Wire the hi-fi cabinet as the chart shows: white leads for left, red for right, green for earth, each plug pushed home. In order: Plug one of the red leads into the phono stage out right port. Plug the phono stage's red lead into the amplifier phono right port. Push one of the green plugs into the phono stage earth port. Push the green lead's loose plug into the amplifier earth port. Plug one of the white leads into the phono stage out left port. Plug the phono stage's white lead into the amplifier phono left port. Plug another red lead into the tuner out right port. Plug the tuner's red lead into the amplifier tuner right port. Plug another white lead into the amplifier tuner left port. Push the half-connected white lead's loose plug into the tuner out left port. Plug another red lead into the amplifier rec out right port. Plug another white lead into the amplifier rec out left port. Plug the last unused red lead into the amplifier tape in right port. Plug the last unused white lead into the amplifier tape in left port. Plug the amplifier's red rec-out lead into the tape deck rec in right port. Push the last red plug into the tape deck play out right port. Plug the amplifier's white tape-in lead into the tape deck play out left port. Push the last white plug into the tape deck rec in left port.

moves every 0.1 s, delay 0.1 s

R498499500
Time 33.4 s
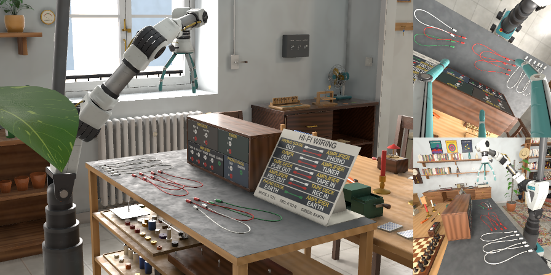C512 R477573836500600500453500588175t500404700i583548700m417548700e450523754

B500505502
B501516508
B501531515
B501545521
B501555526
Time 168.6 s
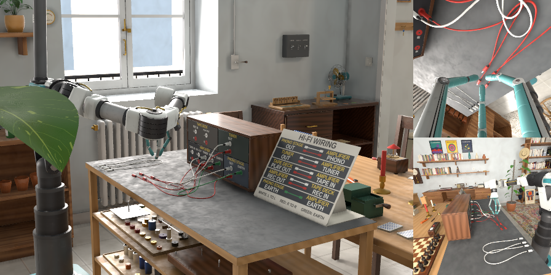C512 R444653862483593531423507437020t500483700i514508699m486509699e452596752

R492528505
R495517502
R496509502
R497504502
hold
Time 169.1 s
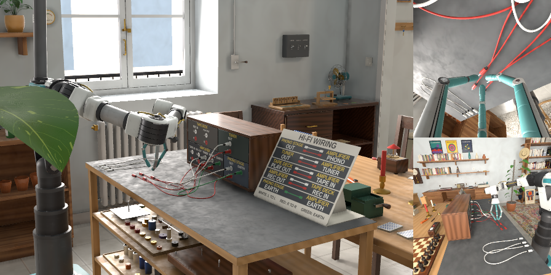C512 R441664864481593531425507434020t500483700i514508699m486509699e452601754

hold
hold
R498513503491503496500
R498525505483506493500
R498529506484507492500
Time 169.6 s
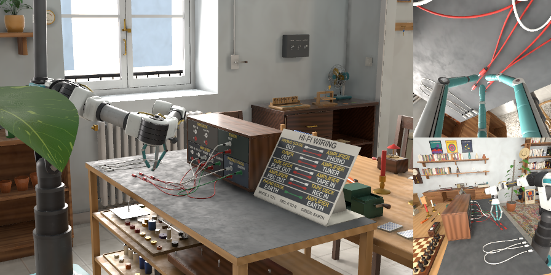C512 R440666865482594529425506434020t500483700i514508699m486509699e452601755

R500524505489505494500
R502515503e503502511
R506507504
R509502507
R510500507501499501500
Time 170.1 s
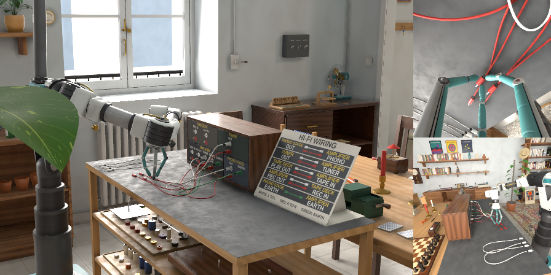C512 R441675866490598516421502438020t500483700i514508699m486509699e456605766

R508501503509495504500i501500500
R505503498517491507500
R503506496517492506500
R502507496
R501506499
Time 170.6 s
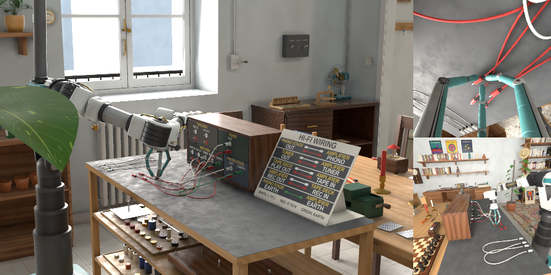C512 R444676867482594528426506433020t500483700i512509698m486509699e452605757

R499505501i504499502
R498504502
Ri507498503
Ri508499504
Ri509498504
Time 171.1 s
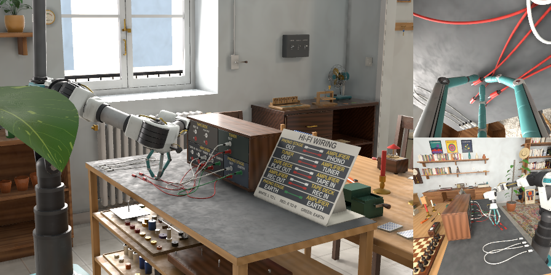C512 R445676866481593530426507433019t500483700i510509697m486509699e452605756

Rt500504500i506498503m502498500
Rt500506500i501497502m504497500
Rt500506500m504497500
Rt500500499i501497502m504498500
Ri501497502m501500500
Ri500497502
